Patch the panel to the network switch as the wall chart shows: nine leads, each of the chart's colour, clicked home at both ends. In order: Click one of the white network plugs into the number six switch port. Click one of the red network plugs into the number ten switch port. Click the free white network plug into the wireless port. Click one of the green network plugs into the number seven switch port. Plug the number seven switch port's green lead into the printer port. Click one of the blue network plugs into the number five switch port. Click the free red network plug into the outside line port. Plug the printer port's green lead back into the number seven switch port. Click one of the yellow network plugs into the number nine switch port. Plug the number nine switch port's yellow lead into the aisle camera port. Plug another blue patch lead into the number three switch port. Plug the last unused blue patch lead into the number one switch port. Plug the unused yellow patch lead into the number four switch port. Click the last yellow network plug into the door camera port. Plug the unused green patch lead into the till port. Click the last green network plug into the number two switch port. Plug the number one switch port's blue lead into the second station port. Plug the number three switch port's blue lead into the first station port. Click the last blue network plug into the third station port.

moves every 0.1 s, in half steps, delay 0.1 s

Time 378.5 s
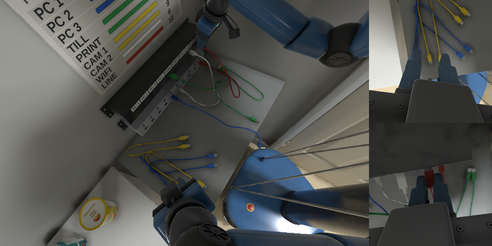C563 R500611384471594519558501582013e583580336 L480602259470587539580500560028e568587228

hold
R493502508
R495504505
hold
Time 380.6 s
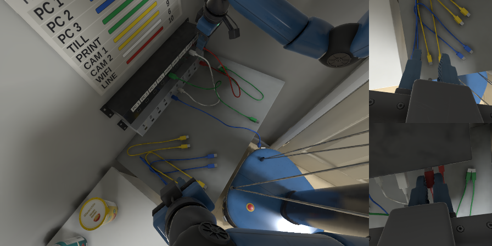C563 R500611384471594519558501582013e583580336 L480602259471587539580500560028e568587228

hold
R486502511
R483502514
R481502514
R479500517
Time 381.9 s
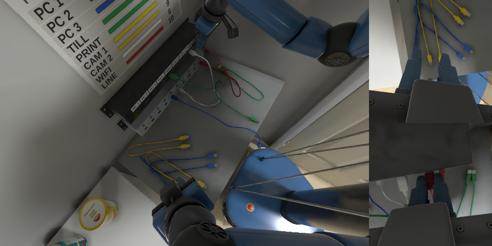C563 R499611385470593520558501582013e583580336 L480602259471587539580500560028e568587228

hold
hold
R495502503500500498500
R490502508497500495500
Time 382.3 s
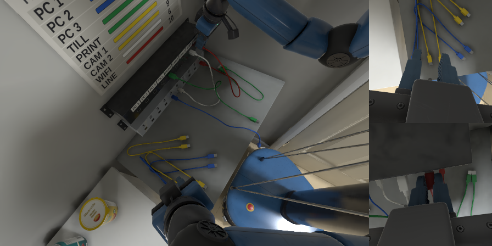C563 R499611385470593520558501582013e584581336 L480602259471587539580500560028e568587228

R484502512496500493500
R483502514496500493500
R481504514497500497500
R483504514500500502500
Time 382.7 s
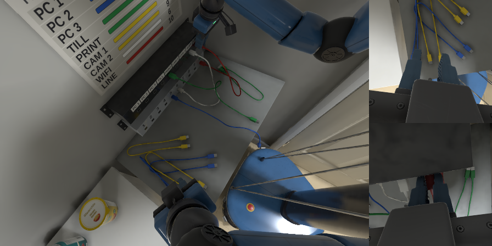C563 R499610385476596517558500582013e579578338 L481602259470587539580500560028e568587228

R488504511506500507500
R488504511509500512500
R488504511509500512500
R486504511508500510500
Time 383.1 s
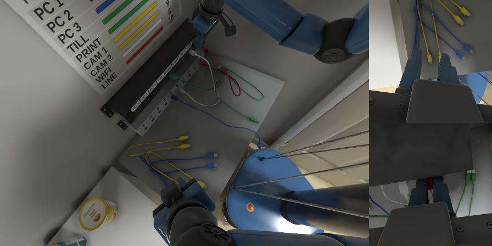C563 R498611386473594518558501582013e580579338 L481602259470587539580500560028e568587228

R486502511503500505500
R486502511500500502500
hold
hold
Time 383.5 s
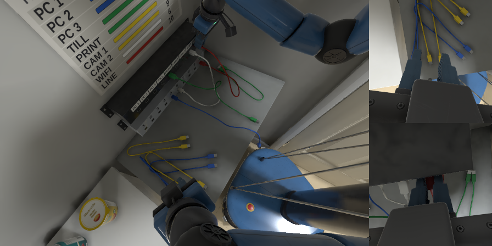C563 R498611386472594518558501582013e580579338 L480602259470587539580500560028e568587228

R493502506503502503500
R498502502
R502502500
R502502498
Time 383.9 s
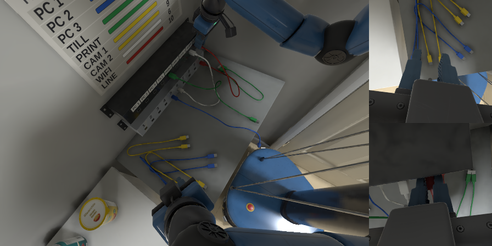C563 R498611386472594519558501581013e581579337 L480602259471587539580500560028e568587228

hold
R502502500
hold
hold
R502502500500500498515
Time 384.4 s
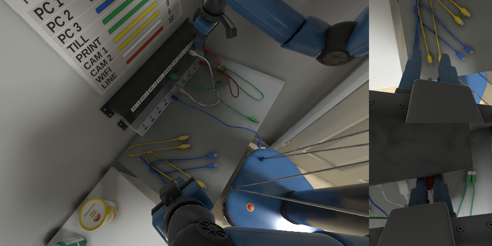C563 R498611385471594520558501581013e582580337 L480602259471587539580500560028e568587228

hold
hold
hold
hold
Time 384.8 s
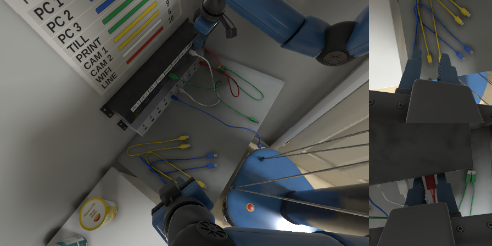C563 R499611385472594520558500581027e582580337 L480602259471587539580500560028e568587228

hold
R500496498
R503486495
R509472494
R515458493
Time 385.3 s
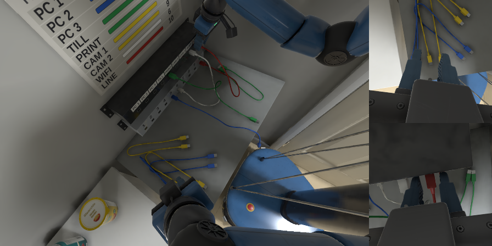C563 R499610385472594520558500581028e582580337 L480602259471587539580500560028e568587228

R516450490
R514452489
R512460491
R507476496
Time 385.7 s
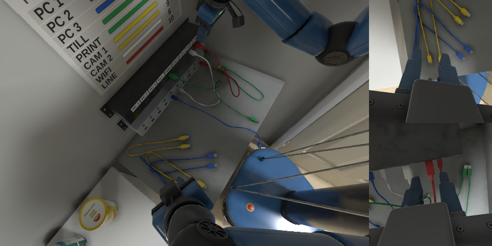C563 R502600383471594520558500581028e582580336 L480602259471587539580500560028e568587228

R502492500
hold
hold
hold
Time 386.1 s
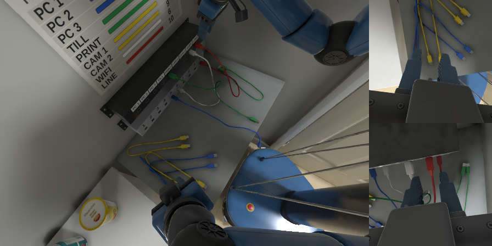C563 R503597382472594520558500581028e581580337 L480602259471587539580500560028e568587228

hold
R503498497
hold
hold
hold
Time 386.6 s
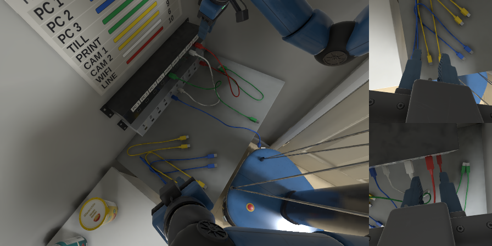C563 R503597382472594520558500581028e582580337 L480602259471587539580500560028e568587228

R521500495500496502500
R543502491498492502500
R568506483499488504500
R586510479501484504500
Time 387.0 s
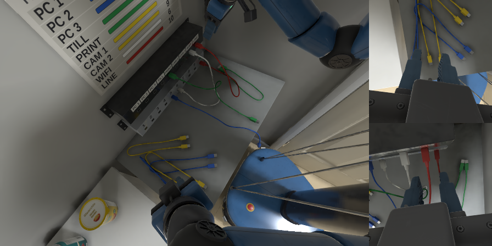C563 R509597381470593518555502584028e586582335 L480603259471587539580500560028e568587228

R599512476501482506500
R605510477501482506500
R605510477504482507500
R603512475504482509500
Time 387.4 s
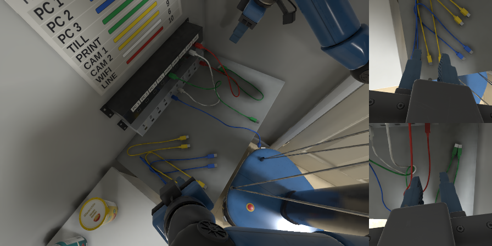C563 R532600376463592515543503590028e604587326 L480602259471587539580500560028e568587228

R599510476506482509500
R592508480506484507500
R572508484505490505500
R549506489505494505500
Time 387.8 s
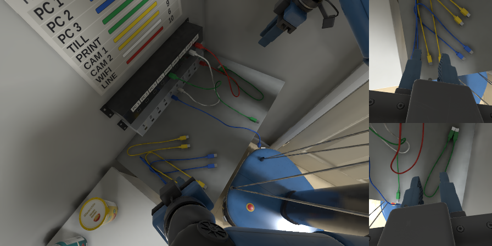C563 R552601371455588513531502595028e622588310 L480602259471587539580500560028e568587228

R523504495502496502500
R508502498
hold
hold
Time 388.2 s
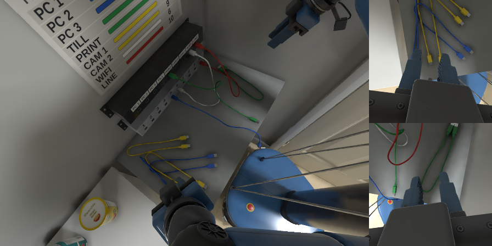C563 R557602370453587513528500596028e625586303 L480602259471587539580500560028e568587228

R480498504502506502500
R457496507503512503500
R433494513505516503500
R416492516508520507500
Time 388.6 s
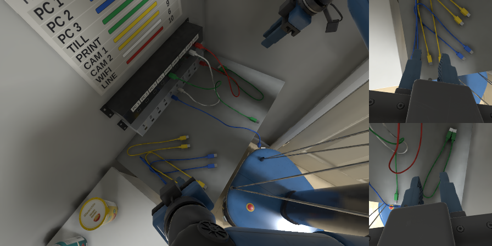C563 R551602371453586518534499594028e625587306 L480602259471587539580500560028e568587228

R400490518508522510500
R392490520507522515500
R390492520508522519500
R392494522509518521500
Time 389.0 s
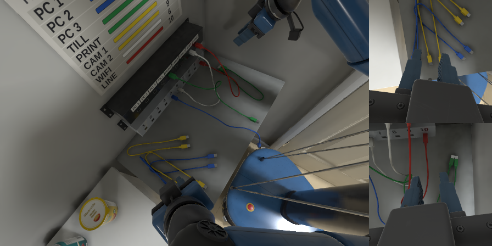C563 R529600375450581531549498587028e618588316 L480602259471587539580500560028e568587228

R395500523509514521500
R405508523506510519500
R431522523503506512500
R458532524
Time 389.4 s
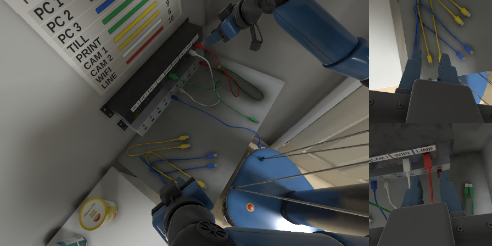C563 R507601380443572540558501581028e607588322 L480602259471587539580500560028e568587228

R474532520
R481528516
R483524514
R483522514
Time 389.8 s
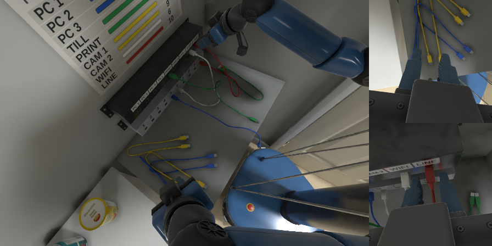C563 R501608384443572540558501581028e603587325 L480602259471587539580500560028e568587228

R490514508
hold
hold
hold
hold
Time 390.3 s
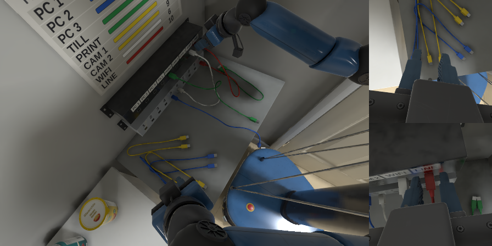C563 R499610386443572540558501581028e601587326 L480602259471587539580500560028e568587228

R500500498500500500472
R500500498
hold
hold
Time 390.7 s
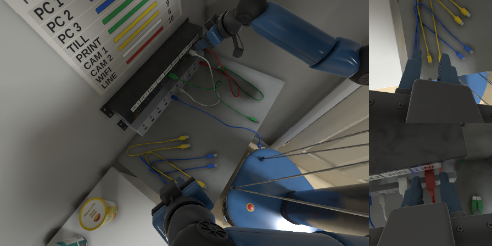C563 R499610385443572540558501581028e601587326 L480602259471587539580500560028e568587228

hold
hold
hold
hold
R497498503499500496500
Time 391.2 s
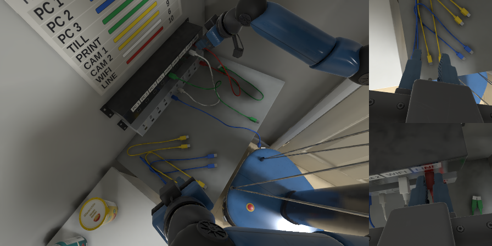C563 R499610385443572540558501581013e601587325 L480602259471587539580500560028e568587228

R491498506496498493500
R488500509497498495500
R486500511
hold
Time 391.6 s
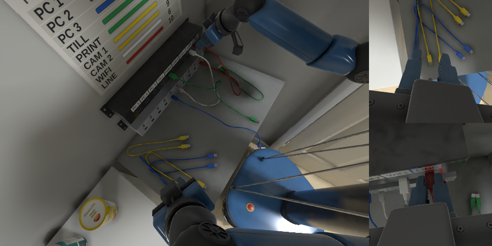C563 R499610385446575538558500582013e598586327 L480602259471587539580500560028e568587228

hold
hold
R495500505
R500500500
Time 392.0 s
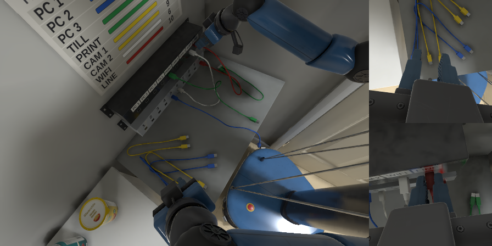C563 R499610385446576538558500582013e598586327 L480602259470587539580500560028e568587228

R502500500
R503500497
hold
hold
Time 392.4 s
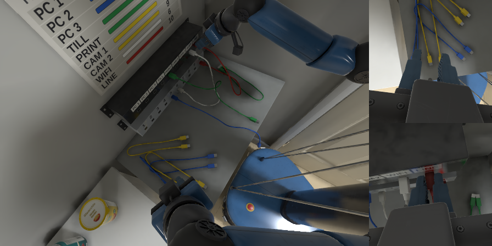C563 R499610385445574538558500582013e599586327 L480602259471588539580500560028e568587228

R503500497500500500515
hold
hold
hold
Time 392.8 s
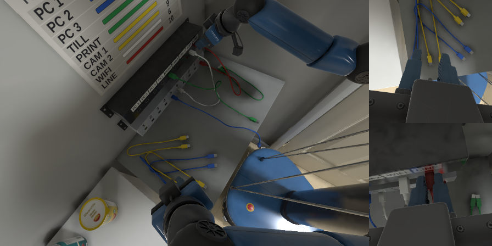C563 R499610385445574539558500582016e599586326 L480602259471587539580500560028e568587228

hold
hold
R503494497
R510482492
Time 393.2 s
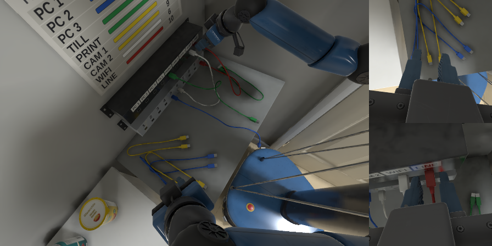C563 R499610385445574538558500582028e600586326 L480602259471587539580500560028e568587228

R523470483500500498500
R535460474
R547472455494500493500
R558502430488498484500
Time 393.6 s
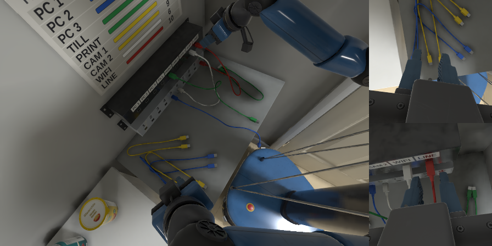C563 R505603380446575538558500582028e603587324 L480602259471587539580500560028e568587228

R565528412487498476500
R566544408488500472500
R564550408490502472500
R564554410492502471500
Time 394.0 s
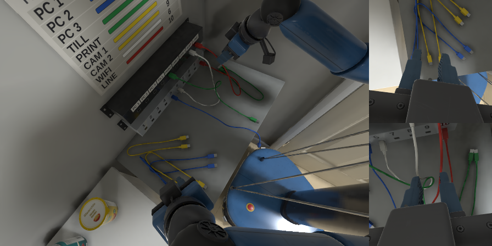C563 R519610362460587531557497582028e612588319 L480602259471587539580500560028e568587228

R561560413496502470500
R558568418500502471500
R550578428502502473500
R538590440503504477500
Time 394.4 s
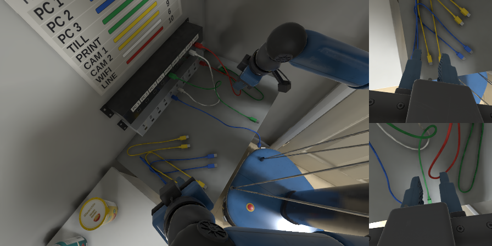C563 R533623343480593530557486581028e621588317 L480602259471587539580500560028e568587228

R524598458504504481500
R506600480503502487500
R493588497502500491500
R489566506
